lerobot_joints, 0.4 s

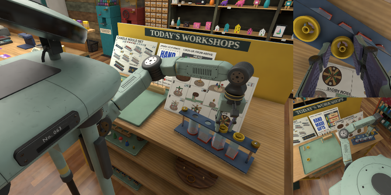R joints 14 112 82 85 69 99 64, 496 -467 141, 0 0 -100, -24 97 0, 38. Torso joints 621. Base. Camera -120 -442 652, 72 40 -56, 48 -88 -2
{"j1.pos": 14.0, "j2.pos": 111.6, "j3.pos": 81.9, "j4.pos": 85.1, "j5.pos": 68.7, "j6.pos": 99.0, "j7.pos": 63.5, "grip.pos": 32, "t1.pos": 620.6, "forward.pos": 0.0, "left.pos": 0.0, "turn_left.pos": 0.0}

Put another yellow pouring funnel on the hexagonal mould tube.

{"j1.pos": 14.0, "j2.pos": 111.7, "j3.pos": 81.8, "j4.pos": 84.9, "j5.pos": 68.6, "j6.pos": 99.1, "j7.pos": 63.6, "grip.pos": 45, "t1.pos": 620.7, "forward.pos": 0.0, "left.pos": 0.0, "turn_left.pos": 0.0}
